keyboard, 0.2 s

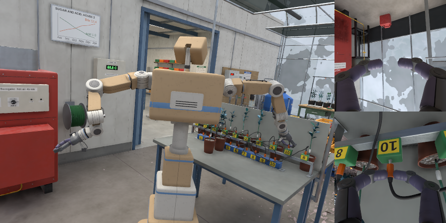R 946 467 1535, 59 75 30, -44 -1 90, 7, tips 0 -12 130, 0 11 132. L -545 455 1079, -84 51 -22, 25 0 -97, 25, tips 0 21 130, 0 -20 131. Base. Camera 625, 2 18 98, 100 -9 0

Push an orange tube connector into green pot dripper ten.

R> a1 f2 x7 thumb 0 1 -1 index 0 -2 -2 L> x1
